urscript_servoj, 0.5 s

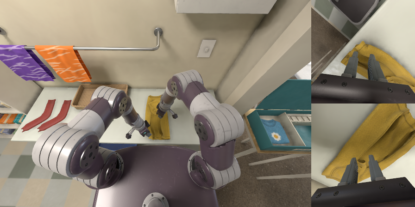R joints -20 33 52 77 16 12 -52, 425 -42 85, 9 9 -99, -83 56 -3, 30. L joints -16 5 89 77 77 18 -118, 295 52 77, -1 -32 -95, 85 50 -18, 28. Torso joints 817. Base. Head 0 57. Camera 12 0 879, 54 0 -84, 0 -100 0
servoj([-0.3521, 0.5744, 0.9022, 1.3471, 0.2826, 0.2031, -0.9050]) # right
rq_move(174) # right
servoj([-0.2758, 0.0941, 1.5528, 1.3437, 1.3484, 0.3201, -2.0648]) # left
rq_move(180) # left
set_torso([0.817])
set_base([0.000, 0.000, 0.0000])
set_head([0.0017, 1.0014])

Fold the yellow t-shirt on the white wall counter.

servoj([-0.2844, 0.3866, 1.1276, 1.3626, 0.4396, 0.1896, -1.2883]) # right
servoj([-0.3346, 0.0647, 1.5635, 1.3546, 1.2791, 0.2431, -2.1223]) # left
rq_move(172) # left
set_base([0.000, 0.000, 0.0001])
